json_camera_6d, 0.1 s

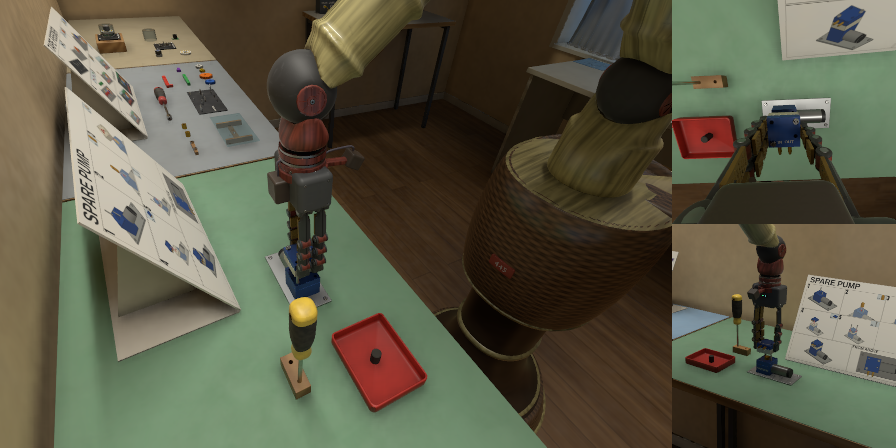R -56 48 601, -6 75 66, -48 -60 64, 47. Camera 533, 6 -75 -66
{"arm": {"position": [-0.056, 0.048, 0.601], "rotation": [-0.877, 0.273, -0.395, -0.477, -0.600, 0.643], "gripper": 0.047}}

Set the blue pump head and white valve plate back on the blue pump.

{"arm": {"position": [-0.057, 0.049, 0.603], "rotation": [-0.877, 0.274, -0.394, -0.477, -0.600, 0.643], "gripper": 0.038}}
